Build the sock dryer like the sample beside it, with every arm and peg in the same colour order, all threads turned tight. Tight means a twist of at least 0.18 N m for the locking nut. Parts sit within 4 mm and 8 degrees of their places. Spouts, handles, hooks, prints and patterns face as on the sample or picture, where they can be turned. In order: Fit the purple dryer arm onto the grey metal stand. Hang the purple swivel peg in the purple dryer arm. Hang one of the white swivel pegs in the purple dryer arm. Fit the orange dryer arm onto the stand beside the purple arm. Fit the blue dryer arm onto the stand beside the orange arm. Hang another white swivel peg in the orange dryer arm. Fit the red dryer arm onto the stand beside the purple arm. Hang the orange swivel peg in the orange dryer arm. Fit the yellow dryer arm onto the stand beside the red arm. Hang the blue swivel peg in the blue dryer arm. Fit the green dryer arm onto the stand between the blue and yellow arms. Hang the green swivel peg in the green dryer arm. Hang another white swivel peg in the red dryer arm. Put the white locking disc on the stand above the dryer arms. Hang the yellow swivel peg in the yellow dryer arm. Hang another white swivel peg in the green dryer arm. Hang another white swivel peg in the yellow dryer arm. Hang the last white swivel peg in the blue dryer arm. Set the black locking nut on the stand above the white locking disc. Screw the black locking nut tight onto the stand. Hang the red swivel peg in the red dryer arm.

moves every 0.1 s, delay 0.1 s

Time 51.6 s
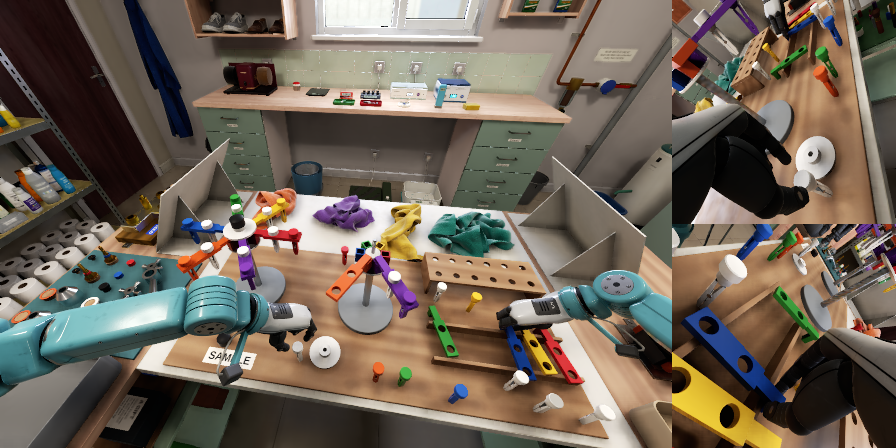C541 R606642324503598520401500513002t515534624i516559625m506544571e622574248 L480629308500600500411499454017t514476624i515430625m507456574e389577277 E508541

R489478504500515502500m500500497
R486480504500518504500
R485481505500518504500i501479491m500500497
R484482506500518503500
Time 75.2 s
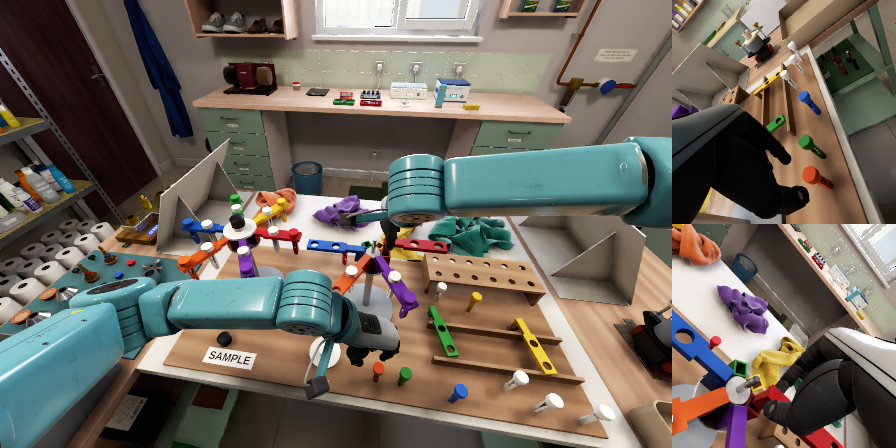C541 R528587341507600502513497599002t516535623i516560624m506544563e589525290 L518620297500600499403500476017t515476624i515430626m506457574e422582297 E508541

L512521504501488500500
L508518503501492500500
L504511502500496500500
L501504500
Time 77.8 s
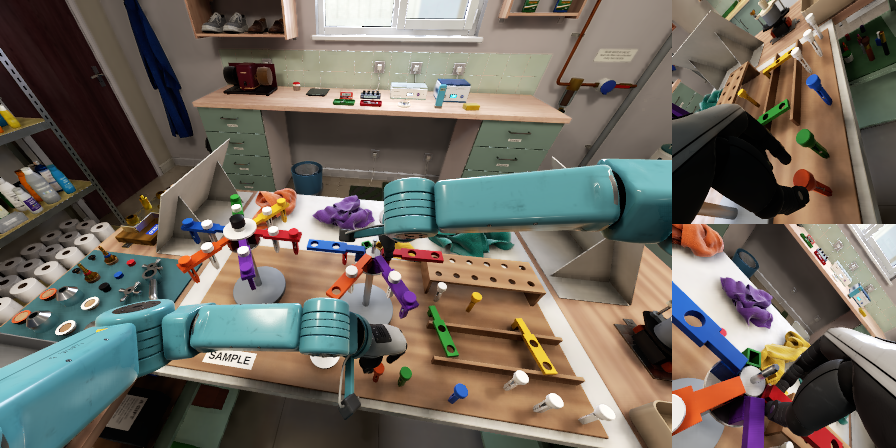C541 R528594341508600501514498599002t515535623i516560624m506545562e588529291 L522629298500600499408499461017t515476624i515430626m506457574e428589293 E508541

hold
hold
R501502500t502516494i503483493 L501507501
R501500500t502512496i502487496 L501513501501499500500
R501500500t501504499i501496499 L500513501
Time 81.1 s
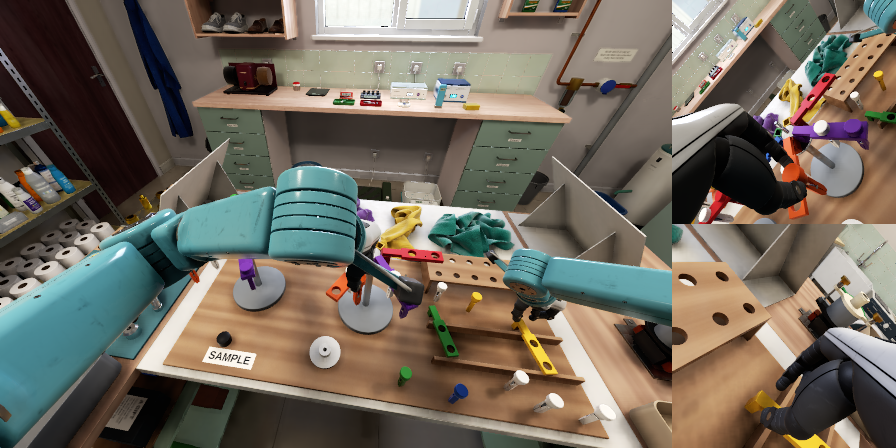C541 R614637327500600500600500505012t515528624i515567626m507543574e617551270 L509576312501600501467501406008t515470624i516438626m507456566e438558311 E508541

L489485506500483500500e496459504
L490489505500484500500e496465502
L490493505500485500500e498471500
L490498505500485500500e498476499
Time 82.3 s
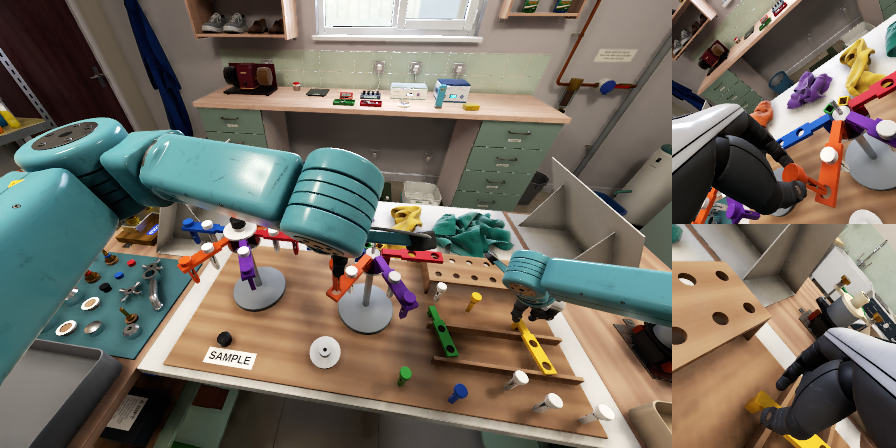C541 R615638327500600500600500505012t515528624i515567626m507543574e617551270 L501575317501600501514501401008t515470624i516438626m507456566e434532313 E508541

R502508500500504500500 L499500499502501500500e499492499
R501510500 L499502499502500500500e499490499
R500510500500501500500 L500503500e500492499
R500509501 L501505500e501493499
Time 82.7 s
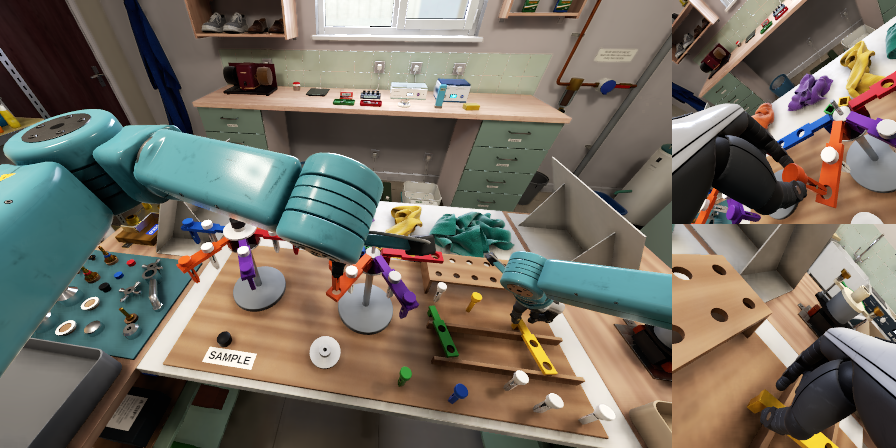C541 R615640327500600500600500501012t515528624i515567626m507543574e616553271 L500575317501600503514503401008t515470624i516438626m507456566e434529313 E508541

R500508500t500502500i500497500 L500508500e500494499
R500505500t501505499i501494499 L500513500e501494499
Rt500502500i500497500 L500516500e501494499
R500500500i500499500 L500519500e502493499
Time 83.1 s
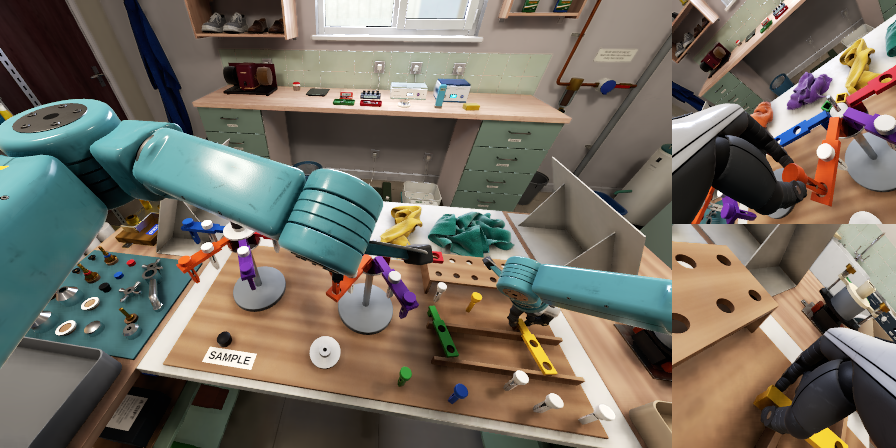C541 R615643327500600500600500501009t515530624i516564625m507543574e615554272 L500579317501600504514503401008t515470624i516438626m507456566e434527312 E508541

Rt500505499i500494499m500500499 L500520500e504494499
Rt500501500i500498500m500500501 L500517500
Rt500503500i500496500 L500513500
Rt501504499i501495499m499500500 L500510500
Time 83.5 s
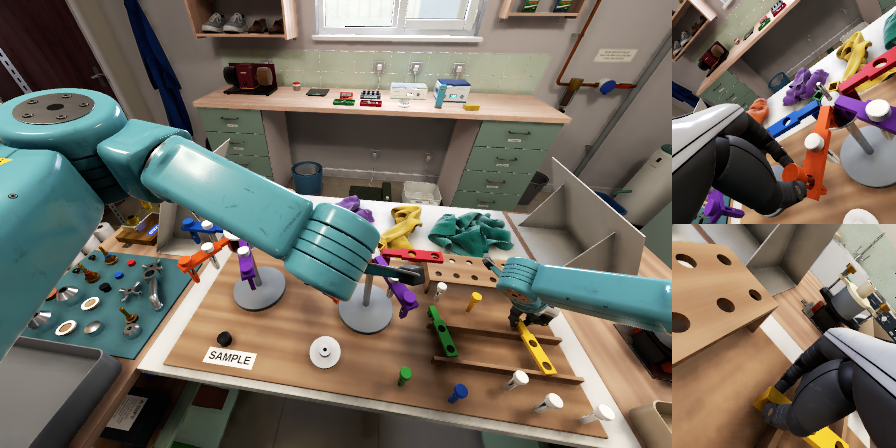C541 R615643327500600500600500501005t515532624i516561625m507543573e615555272 L500587317501600504514504401008t515470624i516438626m507456566e435525312 E508541

R500498500t501513496i502487495m500500497 L500508500
R499489501500499500500t502520493i503481492 L500506500
R496479502500497500500t502520493m500500497 L500505500t501496499i501505498
R488471507500492500500t502521492i503481492m500500497 Lt500499500i500502500
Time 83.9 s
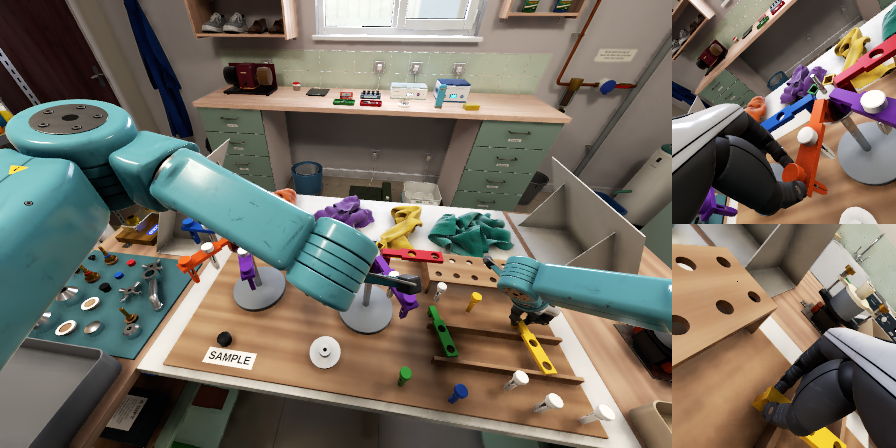C541 R615642327500600500600500502003t515533624i516559625m506543572e615554271 L500590317501600504514503401008t515470624i516438626m507456566e436528313 E508541

R479467512500486500500m500500497 Lt500501500i500499500
R474467514500482500500m500500497 L500500500t500501500i500499500
R473470514500481500500 L500499500t500502500i500498500
R474473514500481500500t502520493m500500497e498483505 L500491500t500502500i500497500
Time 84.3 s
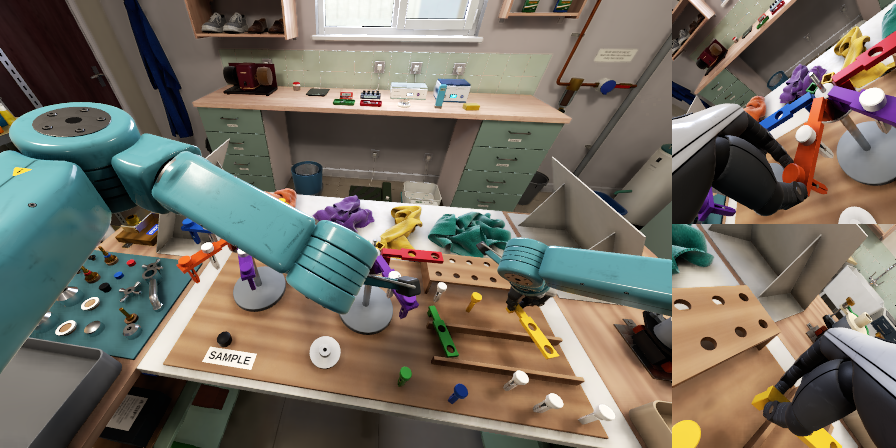C541 R607628331500600501598500520002t515534624i516559625m506544569e617547271 L501591317501600504514503401010t515472624i516436626m507456566e436528313 E508541

R475474514500481500500 L502482499500501500500t500505500i500494500m500500501
R475475514500481500500m500500497 L511477498500504500500t500503500m500500502
R476476514501480500500 L523477496500508500500m500500506e515485498
R478477513501480500500m500501498 L537484492500512500500i499499500m500500506e526488497
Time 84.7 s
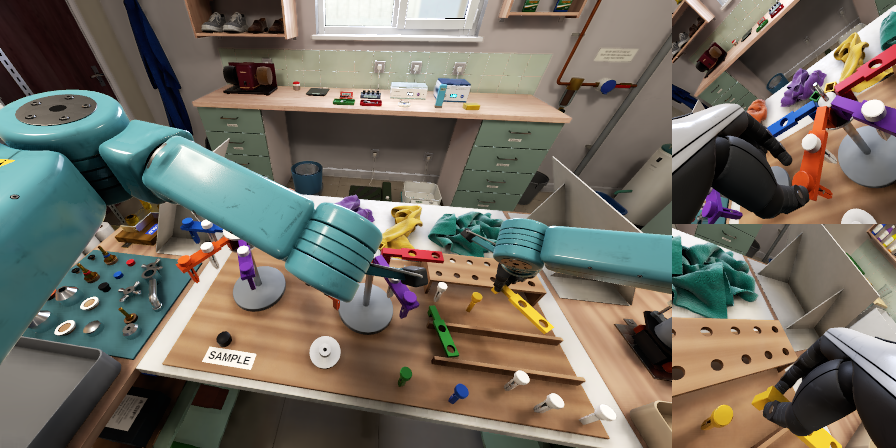C541 R596617337500600501589499547002t515534624i516559625m507544565e617540272 L502584316501600504511503401017t515476624i516431626m507456567e437524312 E508541

R479478513501481500500 L547492490500516501500m500500505e534494498
R480480512500481499500 L550500489500518501500e535500498
R481480512500481499500 L550503489500518500500m500500502e534503496
R481481511500481500500 L548507487499518500500e531505496
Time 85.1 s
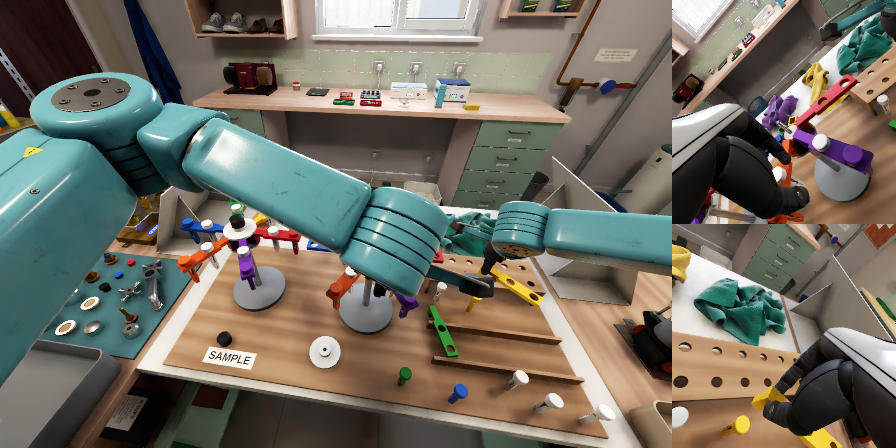C541 R587608343501600502571498570003t515534624i516559625m507545564e616536273 L520581312500600503490503401018t515476624i515430626m507457573e450522311 E508541

R483482511500481500500 L546510486499518500500e530518497
R484483511501481500500 L543514484500518500500e528533498
R485485511501481500500 L539519482500518500500e523538498
R485485510500481500500 L535525480500518500500e520540496
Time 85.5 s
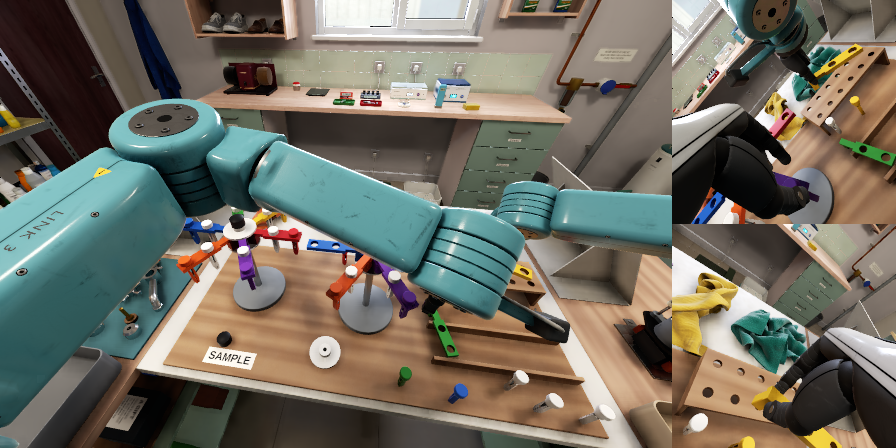C541 R579600348501600502549497587003t515534624i516559625m507545564e615532273 L540584306500600502464502407018t515476624i515430626m507457574e463529310 E508541

R486486508500481500500 L531531479499518500500e517543494
R486487508500481500500 L526537479499518499500e512549492
R486488508501481499500 L521541479499517499500e507554489
R485488507501481499500 L516545481500516500500e503557486
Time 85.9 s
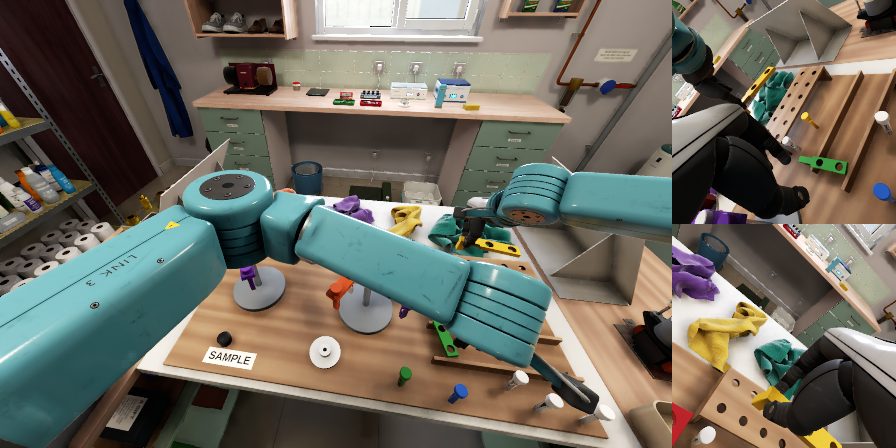C541 R573594351501600503522497597003t515534624i516559625m507545564e615529273 L554597298500600501441501420018t515476624i515430626m507457574e471547307 E508541

R484489505500481499500 L513547483500514500500e500556482
R484490504500481500500 L510548486499512500500e497554479
R482491504500481500500 L507545489499509499500e494549477
R480492502500480499500 L504537494500506499500e494538480
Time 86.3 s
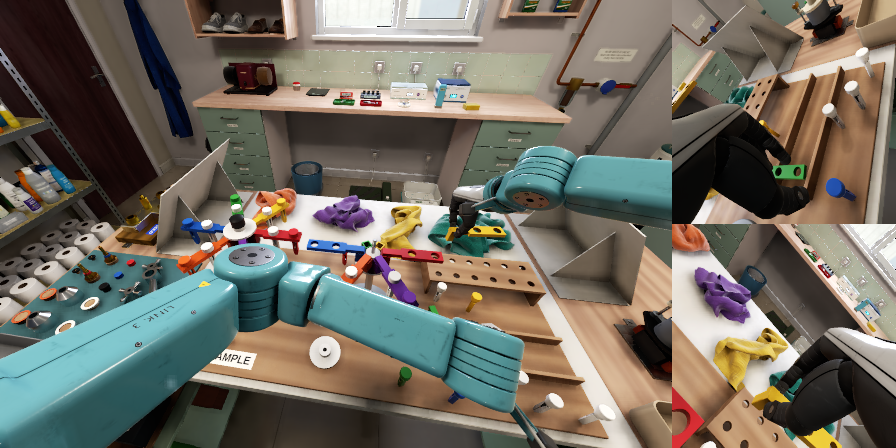C541 R567589354501600504494496600003t515534624i516559625m507545564e615527273 L560617290499600500425499434018t515476624i515430626m507457574e472571299 E508541

R479492501501480499500 L501527497e496522487
R476494500501481499500 L500514499500501500500e498509494
R473494499500481499500 Le499502498
R470495496500481499500 L500500500
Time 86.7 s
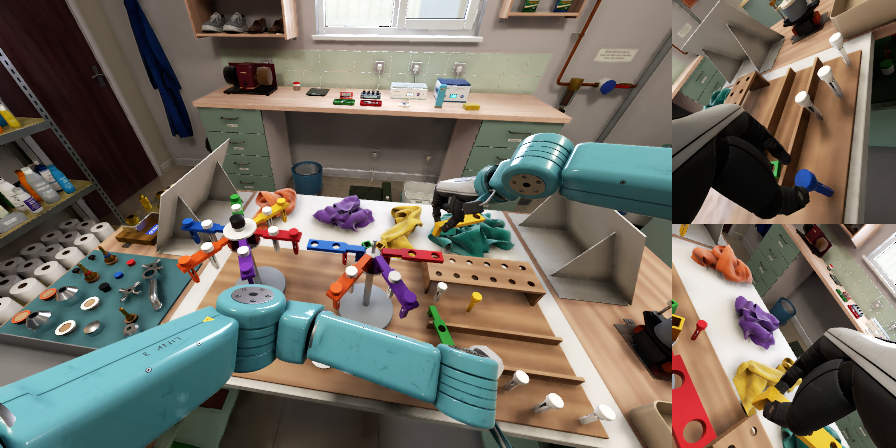C541 R557586354501600505466496594003t515534624i516559625m507545564e612526275 L561629288500600500421500438018t515476624i515430626m507457574e470581293 E508541

R467496495500481499500
R464497493500481499500
R462498492500481499500
R461500491501482499500 L500500500
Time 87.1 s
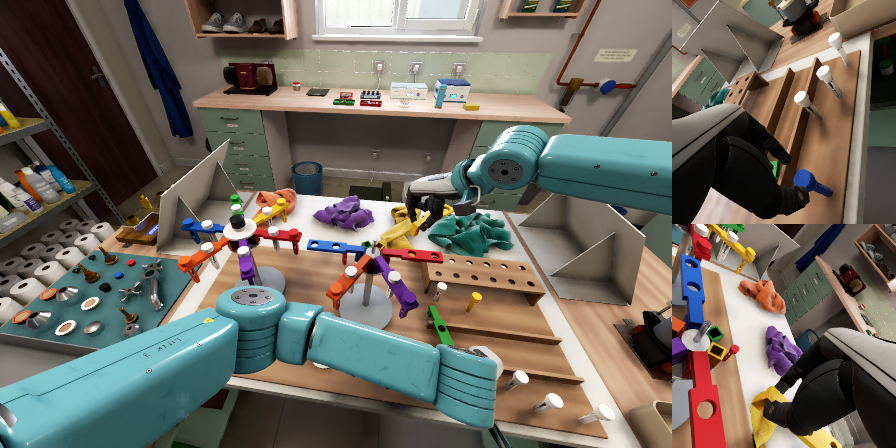C541 R543584352502600505441497581003t515534624i516559625m507545564e607527280 L561629288500600500421500438018t515476624i515430626m507457574e470582293 E508541

R462502491500483499500e482501513
R469506492500487499500
R479509495500492500500
R489507497500496500500
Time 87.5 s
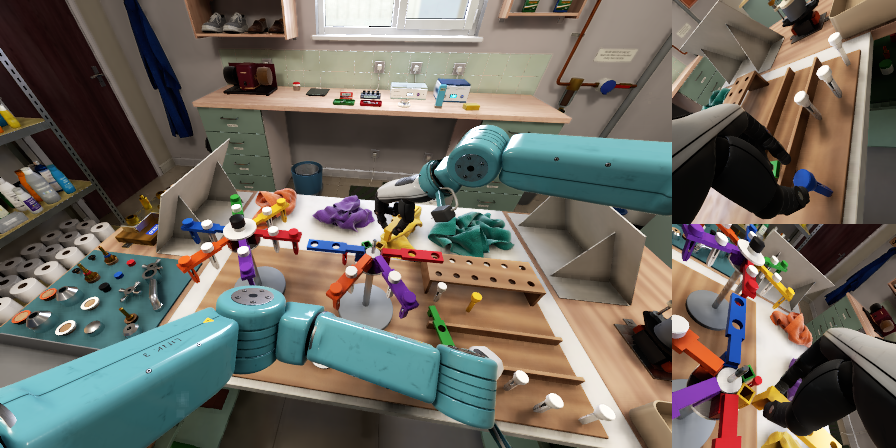C541 R528585349502600506423498564003t515534624i516559625m507545564e600528285 L561629288500600500421500438018t515476624i515430626m507457574e470582293 E508541

hold
hold
hold
R501500500501501500500
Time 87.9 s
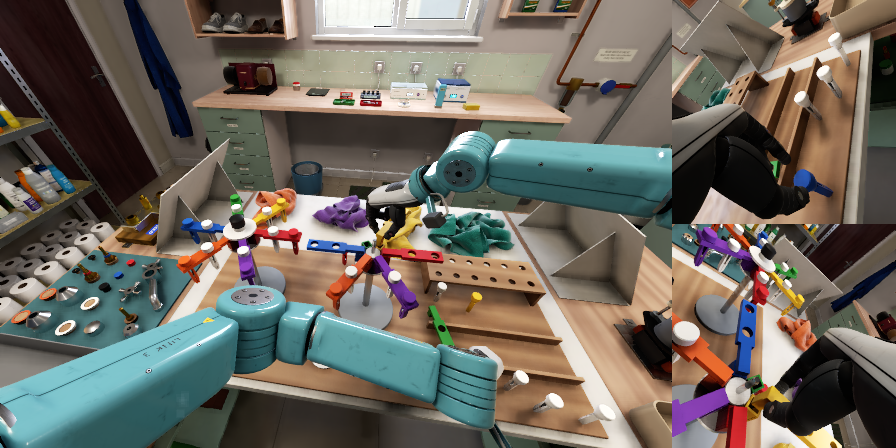C541 R525587348502600506421498561003t515534624i516559625m507545564e599529286 L561629288500600500421500438018t515476624i515430626m507457574e470582293 E508541

R501500500502502498500
R500500500
R500501500
R500503500
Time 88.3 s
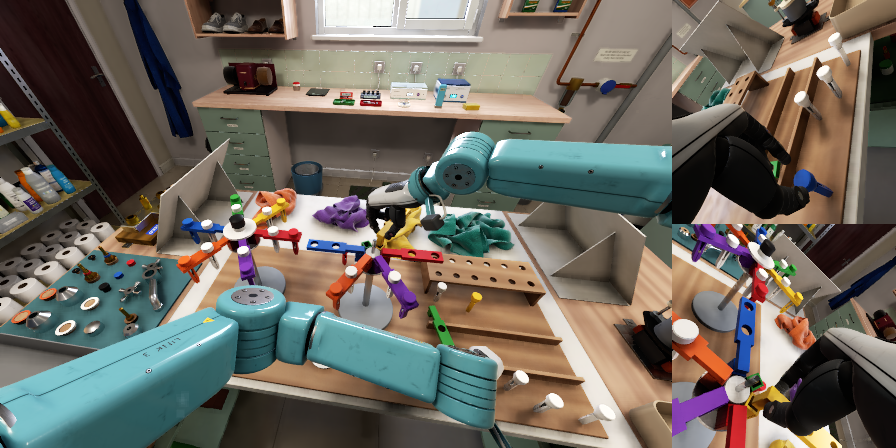C541 R525587348504600508422498563003t515534624i516559625m507545564e599528286 L561629288500600500421500438018t515476624i515430626m507457574e470582293 E508541

R501504500
R500504500
R500505500
R500506500
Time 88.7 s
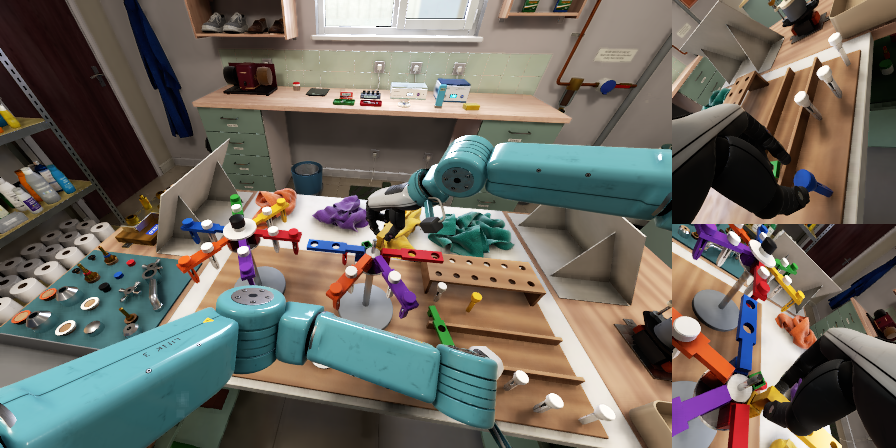C541 R525588348504600508422498563003t515534624i516559625m507545564e599529286 L561629288500600500421500438018t515476624i515430626m507457574e470582293 E508541

R500506500
R500507500
R500507500
R500507500
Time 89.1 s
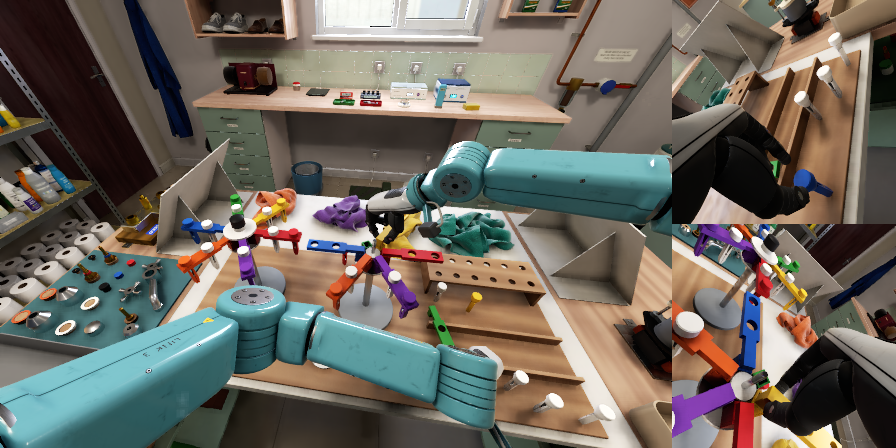C541 R525591348504600508422498563003t515534624i516559625m507545564e599530286 L561629288500600500421500438018t515476624i515430626m507457574e470582293 E508541

R500506500
R500506500
R500506500
R500507500
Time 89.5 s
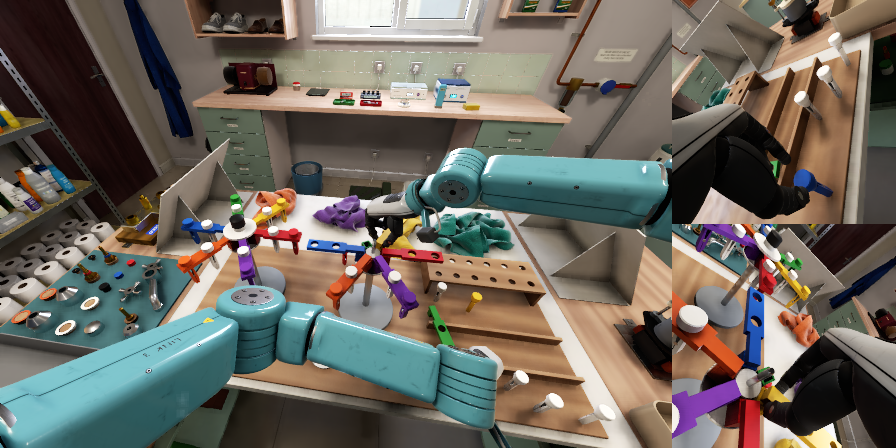C541 R525593348504600508422498563003t515534624i516559625m507545564e598531287 L561629288500600500421500438018t515476624i515430626m507457574e470582293 E508541

R500507500
R501506500
R501506500500500499500
hold
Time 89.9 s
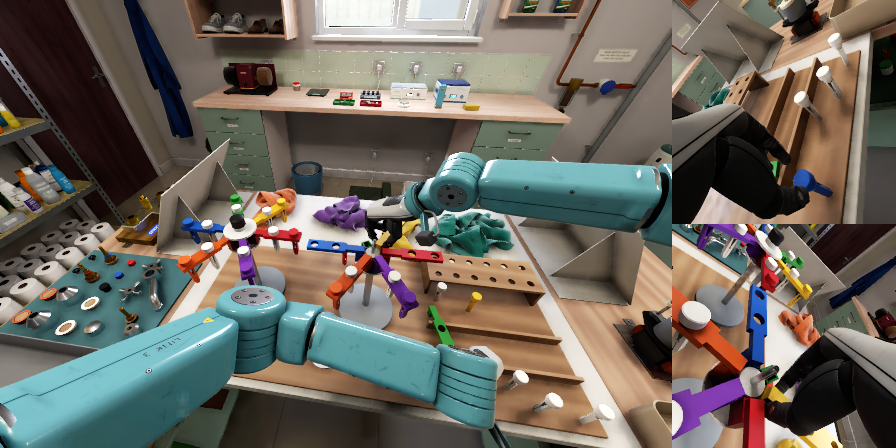C541 R525594348504600508422498563003t515534624i516559625m507545564e598532287 L561629289500600500421500438018t515476624i515430626m507457574e470582294 E508541

hold
R501503500t502515495i503486495m500500499 L500506501e499507495
R501500500t501505499i501495499 L501512501e498514490
Rt500499500i500501500m500500501 L500514501
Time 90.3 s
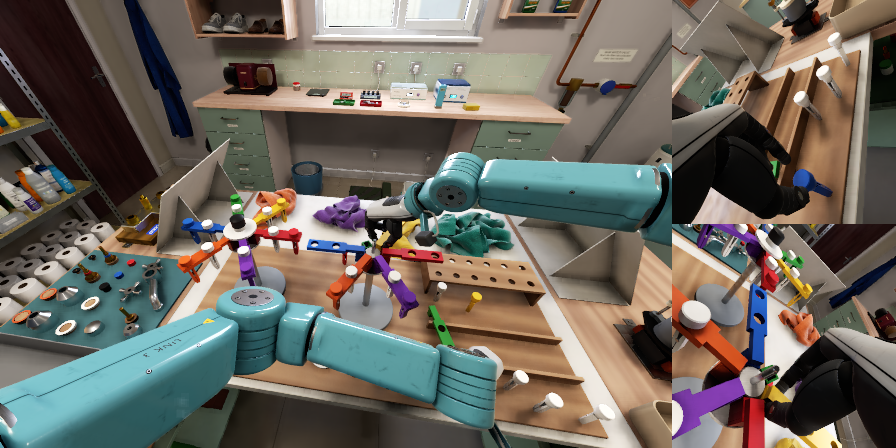C541 R525594348504600508422498563003t515534624i516559625m507545563e598532287 L561630288500600500421500438018t515476624i515430626m507457574e470583293 E508541

R500499500i499500500m500500501 L500511500
R500491500t500499500i500500499 L500507500
R501481499t500499500i500500499e502488497 L500504500t500498500i500503500
R507471496500499500500t500496500i500503500e508482492 Lt501496499i501505499m500500499
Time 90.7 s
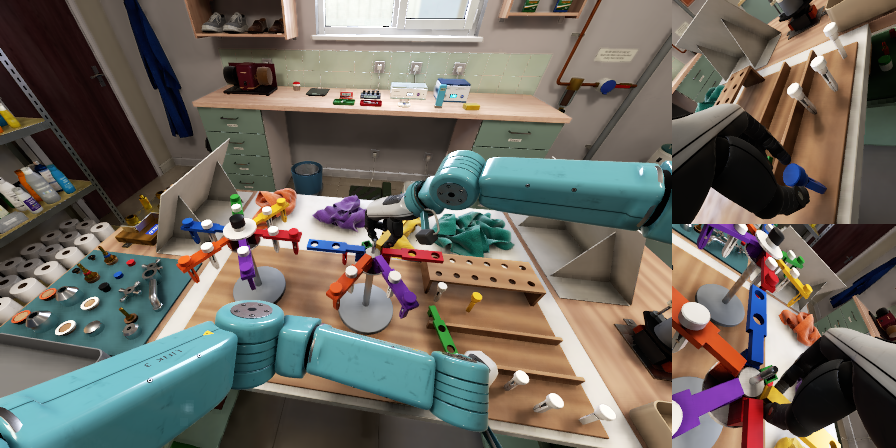C541 R525593348505600508422499563006t515532624i516561625m507545564e598531287 L561634289500600500421500438018t515476624i515430626m507457574e470586290 E508541

R516467492499498500500m500499503 Lt500498500i500504500m499500500
R530471487499495500500i499504500m500499505 Li500502500
R543480484499493500500i499503500m500500505 Lt500497500i500505499m500500499
R550491483498492500500t500499500i500502500m500500504 Lt500497500i500505500m500500501
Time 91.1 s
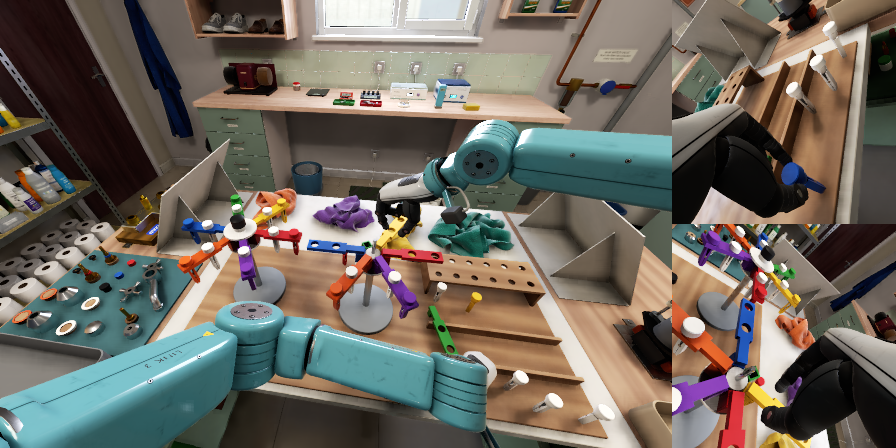C541 R532581345504600508420499560010t515528624i515564625m507544567e605526282 L561635289500600500421500438013t515473624i515434626m506457574e470586290 E508541

R551500484498491500500m499501504 Lt500496500i500505500m500500501
R550509486498490500500m500500502e527513473 Lt500499500i500500499
R549518488498490500500m500500502e522515476 L500498500t500496499i500504498m500500498
R546527491498490500500m500500502e517518480 L500489500t501495498i501504498m500500497
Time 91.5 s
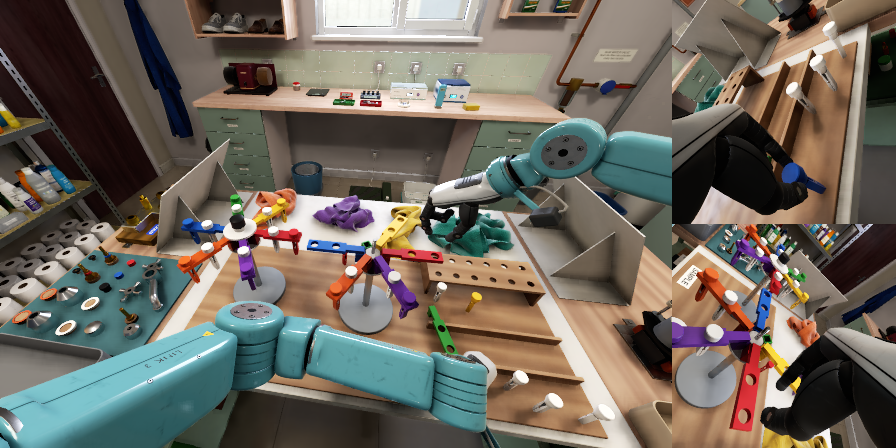C541 R553580338503600506413500549012t515528624i515566625m506544571e618530269 L561635289500600500421500438010t515472625i515437625m506457574e469586290 E508541

R542534493498490500500e511521487 L500478502500501500500t500494498i501505499m500500497
R534541496498489500500m500500502e505521494 L499465507500505500500t500495499m500500497
R527547499498488500500e499522501 L497456514500509500500m500500497
R516551501499486500500e493523509 L495451519500513500500m500500497e491461529
